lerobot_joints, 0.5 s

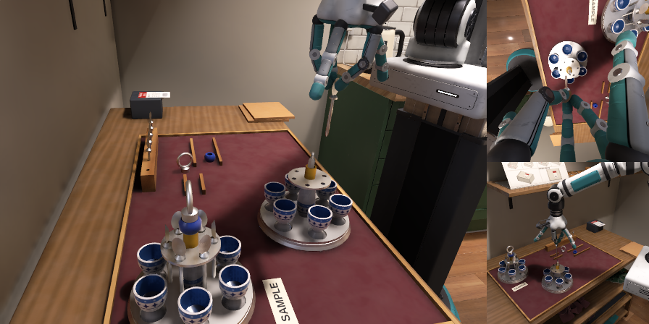R joints -21 17 102 -5 62 97, 544 172 306, 2 -7 -100, 29 -95 8, 4, tips 0 -9 146, 103 -34 137, 7 8 147, -7 8 147, -100 -33 139. Torso joints 741. Base. Camera 937 601 431, -42 -79 -45, -89 45 4
{"j1.pos": -21.5, "j2.pos": 16.7, "j3.pos": 101.7, "j4.pos": -4.9, "j5.pos": 62.0, "j6.pos": 96.9, "grip.pos": 3, "thumb_x.pos": 0.0, "thumb_y.pos": -9.4, "thumb_z.pos": 145.9, "index_x.pos": 103.3, "index_y.pos": -33.7, "index_z.pos": 137.5, "middle_x.pos": 6.7, "middle_y.pos": 8.0, "middle_z.pos": 147.4, "ring_x.pos": -6.6, "ring_y.pos": 7.8, "ring_z.pos": 147.1, "little_x.pos": -100.2, "little_y.pos": -32.7, "little_z.pos": 138.5, "t1.pos": 740.9, "forward.pos": 0.0, "left.pos": 0.0, "turn_left.pos": 0.0}

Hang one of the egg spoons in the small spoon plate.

{"j1.pos": -22.4, "j2.pos": 20.2, "j3.pos": 104.2, "j4.pos": -4.8, "j5.pos": 55.9, "j6.pos": 98.2, "grip.pos": 0, "thumb_x.pos": 0.0, "thumb_y.pos": -6.4, "thumb_z.pos": 144.4, "index_x.pos": 104.7, "index_y.pos": -34.1, "index_z.pos": 136.0, "middle_x.pos": 3.5, "middle_y.pos": 4.9, "middle_z.pos": 145.4, "ring_x.pos": -2.9, "ring_y.pos": 4.1, "ring_z.pos": 144.3, "little_x.pos": -100.3, "little_y.pos": -33.0, "little_z.pos": 138.5, "t1.pos": 741.0, "forward.pos": 0.0, "left.pos": 0.1, "turn_left.pos": 0.0}
